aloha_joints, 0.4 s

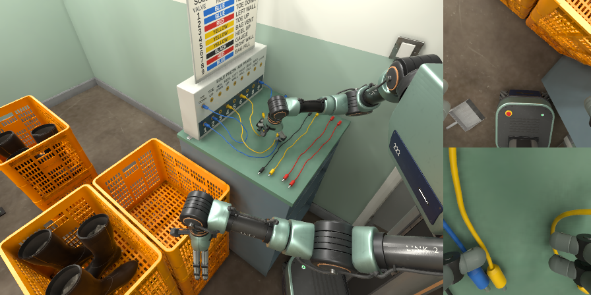R joints -9 42 109 22 -100 45, 374 -482 13, -1 -34 -94, 82 -54 19, 55, tips 0 -36 134, 12 36 136, -12 36 136. L joints 44 -17 55 -12 -100 100, 615 83 55, 0 0 -100, 0 -100 0, 126, tips 0 75 145, 12 -74 147, -12 -74 147. Torso joints 779. Base. Camera 528 388 823, 6 -69 -72, -100 -7 -2
[0.759, -0.297, 0.960, -0.217, -1.738, 1.743, 1.00, 0.000, 0.075, 0.145, 0.012, -0.074, 0.147, -0.012, -0.074, 0.147, -0.159, 0.729, 1.905, 0.377, -1.742, 0.790, 0.44, 0.000, -0.036, 0.134, 0.012, 0.036, 0.136, -0.012, 0.036, 0.136, 0.779, 0.000, 0.000, 0.000]

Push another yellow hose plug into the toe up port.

[0.760, -0.297, 0.958, -0.217, -1.738, 1.744, 1.00, 0.000, 0.075, 0.145, 0.012, -0.074, 0.147, -0.012, -0.074, 0.147, -0.114, 0.757, 1.824, 0.406, -1.705, 0.752, 0.44, 0.000, -0.037, 0.135, 0.012, 0.036, 0.136, -0.012, 0.036, 0.135, 0.779, 0.000, 0.000, 0.000]
